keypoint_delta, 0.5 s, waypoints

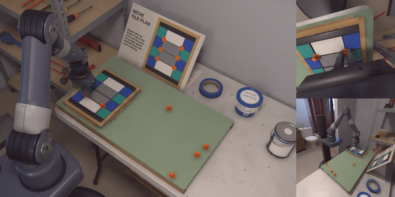R -283 1097 970, 0 100 0, -84 0 54, 13. Base. Camera 1917, 0 76 65, 100 0 0

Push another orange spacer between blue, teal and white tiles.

R500505500494500503504500496 B500500500
